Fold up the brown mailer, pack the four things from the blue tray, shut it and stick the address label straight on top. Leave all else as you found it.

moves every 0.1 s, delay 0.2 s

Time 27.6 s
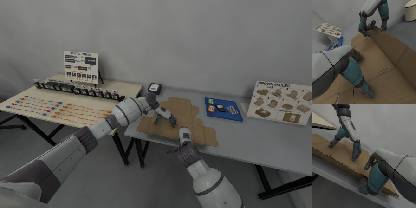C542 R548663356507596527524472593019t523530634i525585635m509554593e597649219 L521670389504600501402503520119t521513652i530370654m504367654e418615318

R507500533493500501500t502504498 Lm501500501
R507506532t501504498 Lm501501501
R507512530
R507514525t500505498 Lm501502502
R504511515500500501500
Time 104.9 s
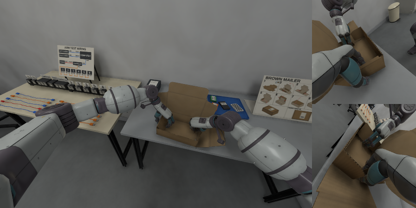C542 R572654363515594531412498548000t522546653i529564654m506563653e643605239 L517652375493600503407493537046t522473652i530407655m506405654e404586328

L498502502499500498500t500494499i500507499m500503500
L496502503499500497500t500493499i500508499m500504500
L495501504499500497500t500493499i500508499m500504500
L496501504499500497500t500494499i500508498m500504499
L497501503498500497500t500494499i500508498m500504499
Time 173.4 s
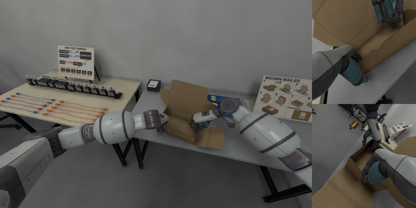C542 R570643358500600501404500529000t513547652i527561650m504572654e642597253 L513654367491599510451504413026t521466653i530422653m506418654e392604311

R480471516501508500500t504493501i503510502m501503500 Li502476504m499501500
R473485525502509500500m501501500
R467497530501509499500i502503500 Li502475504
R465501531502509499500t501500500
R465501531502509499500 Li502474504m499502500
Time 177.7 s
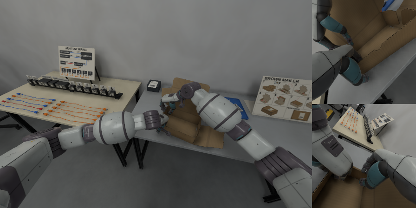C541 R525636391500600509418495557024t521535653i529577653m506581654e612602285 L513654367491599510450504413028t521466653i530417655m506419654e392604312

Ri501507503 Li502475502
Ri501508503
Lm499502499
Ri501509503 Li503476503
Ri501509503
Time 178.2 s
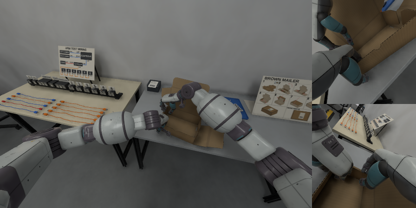C541 R525636391500600508418495557024t521535653i529578653m506581654e612602285 L513654367491599510451505413027t521466653i529417654m506419654e392604312

Ri501510503
Ri502510503 Li503477503m499501500
L499513504m499500500
Ri502511503 L502502501e506497507
L505489501e508493511
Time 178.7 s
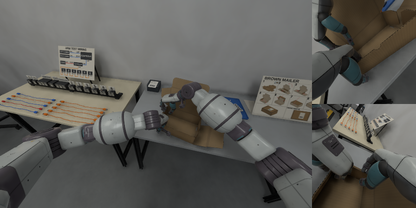C541 R525636391500600508418495557025t521535653i530579654m506581654e612602285 L513653367491599510451504413028t521466653i530415656m505419655e392604312

Ri501512504 L507476503i501490500
Ri500513504 L506463505i498514499m501499500
R503527500498500495500i500514504 L505458506i498520498
R503528501i500515504 L501465509497503497500i498518498
L496481510494509490500i499511497e477484496
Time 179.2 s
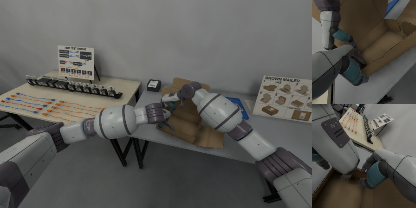C542 R525636390499600508418495556025t521535653i530578654m506581654e612602284 L515636366489599508451502413031t521466653i531411656m506418654e395599317

Ri500515503 L491492510493513485500e465484487
Ri500515503 L489494511492514484500i500503499
Ri500516503 L490498510494510487500
L492503509
R504527501 L496511506
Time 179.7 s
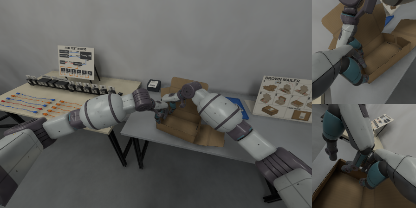C542 R525635390499600508418495556026t521535653i530581655m506581654e612602284 L513630369509600499436505423027t521466653i530418654m506418654e382592312

R505524501 L499516505499500499500
R505518502i499493499 L500520504
R505510501i498483500 L500519502
R504507500i498478499 L500514500
Ri499476497
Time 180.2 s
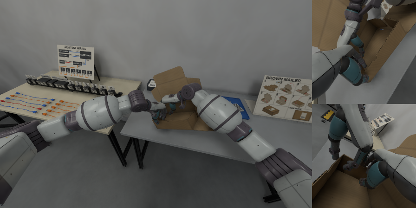C542 R525637389500600507418496556036t521535653i530600658m506581654e612602282 L511637369512599498436506423027t521466653i530418654m506418654e381594308

Ri500477496 L500503500
R501508499i500481495
Ri501486496
Ri501487496
Ri501487496
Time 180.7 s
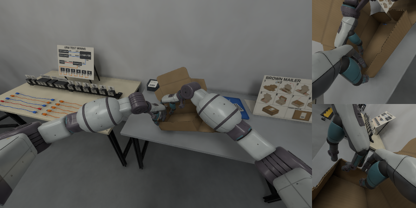C542 R525637390502600507418497557027t521535653i529583655m506581654e611601283 L511637369512599498436506424027t521466653i530418654m506419654e381594308

hold
Ri500496499
R501500500i500507503 L501501500
R502500498i500509503 L502499498
R504499498i500507502 L504497497
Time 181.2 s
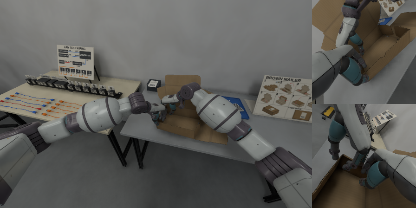C542 R526638389503600506418499557022t521535653i530574653m506580654e612601283 L511638369512599498436506423027t521466653i530418654m506418654e380594308

R506497497 L507496497
R508496496 L509497496
R509496495 L509497495
R509497495 L509497495
R509498495 L508497495
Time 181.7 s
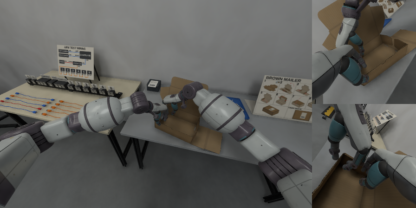C542 R529636387503600506418499557026t521535653i530581655m506581654e614600281 L515636367512599498436506423027t521466653i530418654m506418654e383595309

R508497495 L508497495
R505493497 L506493497
R503487499 L504487498
R501481500 L501481499e500490507
R500479500 L500479500
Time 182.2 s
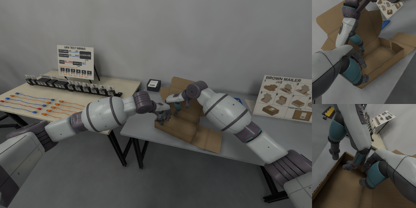C542 R533631385503600506418499557026t521535653i530581655m506581654e618599279 L518631365512599498436506423027t521466653i530418654m506418654e385595311

R500487499 L500487501
L500496500
R500502500
hold
hold
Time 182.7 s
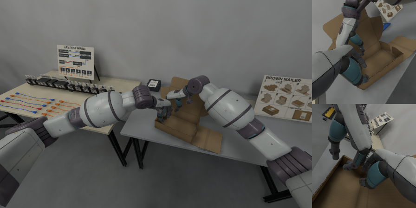C542 R533627385503600506418499557026t521535653i530581655m506581654e618597280 L518626365512599498436506423027t521466653i530418654m506418654e385592313

hold
R500500499 L500500499
R500498498 L500500498
R500498497 L500500498
hold
hold
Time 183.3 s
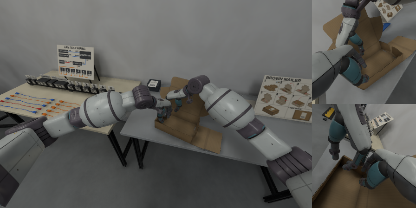C542 R533626385503600506418499557026t521535653i530581655m506581654e619597280 L518626365512599498436506423027t521466653i530418654m506418654e385592313

R500500500
hold
R504501496t500498500i500502500m500502500e505497497
R518504485499498500500t500497500i500503500m500503500
R531505474498497501500i500503500 L499500501500504500500t500502500i500497500m500497500
R538508469497497502500 L496500506501515501500
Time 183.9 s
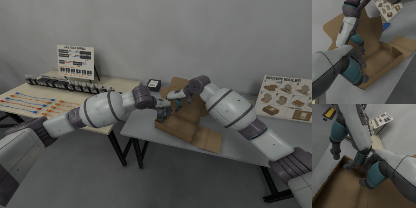C542 R538627380504600505417500555030t521533653i530583655m506584654e622596278 L518626365512599497435506424027t521466653i530418654m506418654e386592313

R536512471497497502500 L492500512502524502500i500498500
R529523477497497501500 L489500516502528502500
R521535483497497501500 L489501517501529501500
R511543491497497501500 L489501517501529501500
R504543497 L490501516501530501500
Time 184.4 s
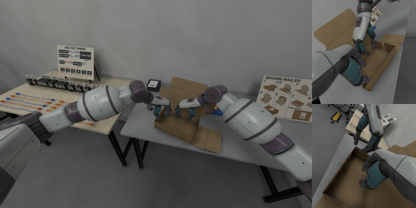C542 R552639368501600501414500551031t521532653i530584655m506584654e633600262 L514626371507600497409505460032t521468653i530416654m506415654e383586315

R500537500499499500500e495510496 L491500515501530501500
R500529500 L490501515501529501500
R500519500 L490502515502529502500
R500514500 L491503514502529502500
R500511500 L491505514501529502500
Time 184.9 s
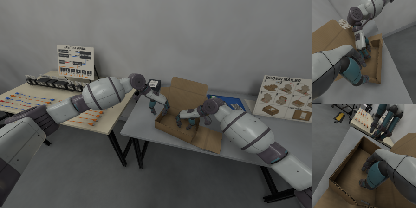C542 R553654367500600500413500550032t521532653i530584655m506584654e631605260 L508627379503600498401503512032t521468653i530416654m506415654e389583321

R500512500 L492508513501528502500
L493514512501522502500
L494517511501515502500e517498510
R501512499 L496519508500508502500
L499518504
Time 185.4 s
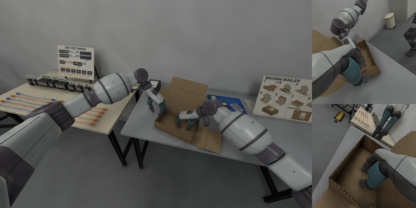C542 R553655368501600500413501550032t521531653i530584654m506584654e630606261 L505632384501600500412501548032t521468653i530416654m506415654e401584328

L501519501
L499522501
L499523502m500499501
Li500496502
Rt502499500 Li499495503m500496502
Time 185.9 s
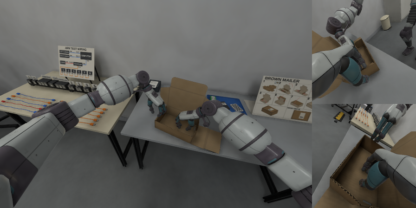C542 R553655369501600500413500550031t520532653i530584654m506584654e630606262 L505635386502600499414503550028t521468653i530420653m506418653e403585329

Li499493503m500495503
Li499492503
Ri500501501 L497522503i500491503m500494503
Rt503500501 L497517503i500491504
L498503503i500490504m500494503
R501509501 L499490503i500490503
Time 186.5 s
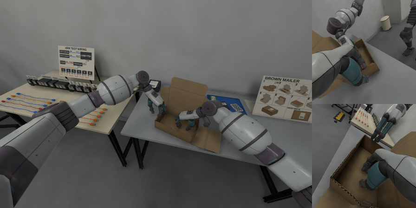C542 R553655369500600501413500550032t520532653i530584654m506584654e630606261 L505635386503600499414503550029t521468653i530419653m506417654e403585329

R501498501t503500501 L500481502m500497501
R502483500t503500501 L506477500i500503498m500501499
R501464500t501500500 L523487496i500506498m500503498e512493508
R501453499t499500499 L540497493e525498511
R504453497i500500499 L547505492i500502499e531503511
